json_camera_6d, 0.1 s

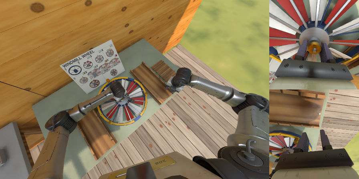R 253 -5 655, -1 36 93, 83 52 -20, 37. L -101 63 723, 1 37 93, -67 70 -27, 42. Base. Head -15 69. Camera 802, 0 -36 -93
{"right": {"position": [0.253, -0.005, 0.655], "rotation": [0.561, -0.771, 0.302, 0.828, 0.525, -0.198], "gripper": 0.037}, "left": {"position": [-0.101, 0.063, 0.723], "rotation": [0.746, 0.616, -0.255, -0.666, 0.695, -0.270], "gripper": 0.042}, "base": [0.000, 0.000, 0.000], "head": [-0.261, 1.199]}

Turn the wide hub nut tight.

{"right": {"position": [0.253, -0.005, 0.655], "rotation": [0.561, -0.771, 0.302, 0.828, 0.525, -0.198], "gripper": 0.037}, "left": {"position": [-0.101, 0.063, 0.723], "rotation": [0.747, 0.614, -0.255, -0.665, 0.696, -0.271], "gripper": 0.002}, "base": [0.000, 0.000, 0.000], "head": [-0.260, 1.198]}
